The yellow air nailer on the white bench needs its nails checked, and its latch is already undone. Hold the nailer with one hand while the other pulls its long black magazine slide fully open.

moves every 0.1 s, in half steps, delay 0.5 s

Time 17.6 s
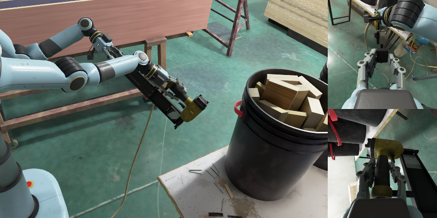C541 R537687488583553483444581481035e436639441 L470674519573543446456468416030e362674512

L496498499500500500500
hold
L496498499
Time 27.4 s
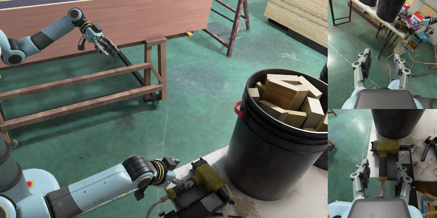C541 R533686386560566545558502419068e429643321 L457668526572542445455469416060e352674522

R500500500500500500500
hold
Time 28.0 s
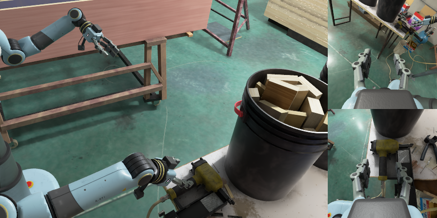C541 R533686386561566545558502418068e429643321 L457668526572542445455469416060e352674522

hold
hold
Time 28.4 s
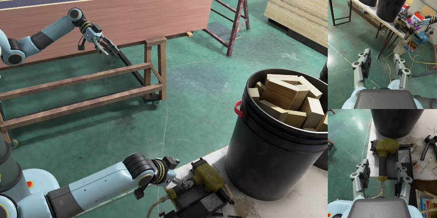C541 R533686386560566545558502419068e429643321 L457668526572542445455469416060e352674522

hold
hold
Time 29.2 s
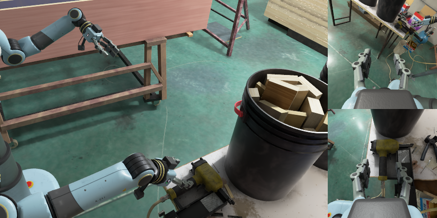C541 R533686386560566545558502419068e429643321 L457668526572542445455469416060e352674522

hold
hold
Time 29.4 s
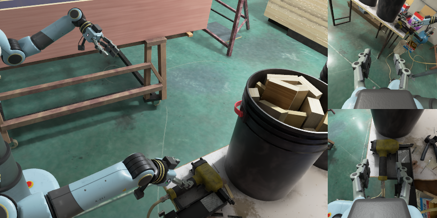C541 R533686386560566545558502419068e429643321 L457668526572542445455469416060e352674522

hold
hold
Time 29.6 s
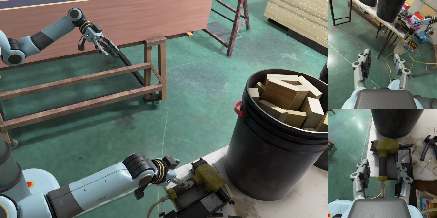C541 R533686386560566545558502419068e429643321 L457668526572542445455469416060e352674522

hold
hold
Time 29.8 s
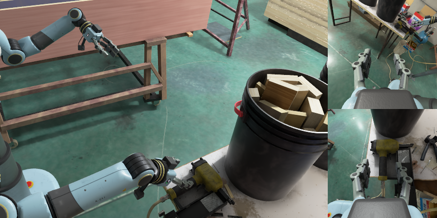C541 R533686386560566545558502419068e429643321 L457668526572542445455469416060e352674522

hold
hold
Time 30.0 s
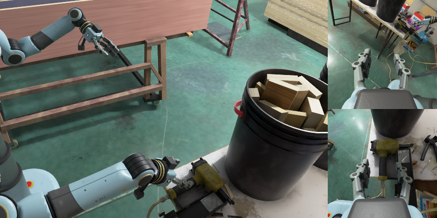C541 R533686386560566545558502419068e429643321 L457668526572542445455469416060e352674522

done
